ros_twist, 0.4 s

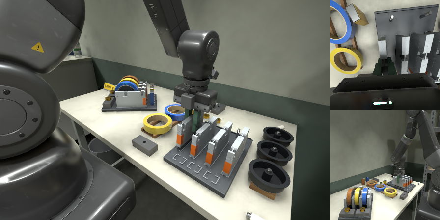R 399 -147 70, 1 0 -100, -13 -99 0, 14. Base. Camera 21 -290 331, 75 47 -46, 54 -84 1

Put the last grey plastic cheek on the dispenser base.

twist: {linear: {x: 0.002, y: -0.002, z: -0.025}, angular: {x: 0.00, y: 0.02, z: 0.00}}
gripper: {position: 0.000}
cmd_vel: {linear: {x: 0.000, y: 0.000}, angular: {z: 0.000}}
